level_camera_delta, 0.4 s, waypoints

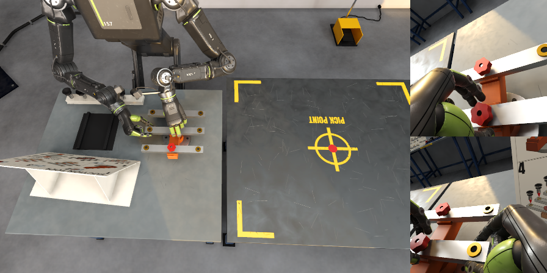R -257 884 479, 84 54 -6, -7 1 -100, 14, tips 14 26 124, 15 64 125, 6 45 62, -10 43 56, -22 42 51. L -152 863 478, 0 100 1, -35 -1 94, 40, tips 15 -20 124, 24 -75 125, 6 -75 125, -9 -40 66, -21 -39 60. Base. Camera 965, -2 89 45, 100 3 0

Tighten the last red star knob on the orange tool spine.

R500500500500500500487t505536485i506470487m500500500r500500500l501499501 L499498499500500500490t500498500i500508500m501508501r499500500l500500499 B500500500
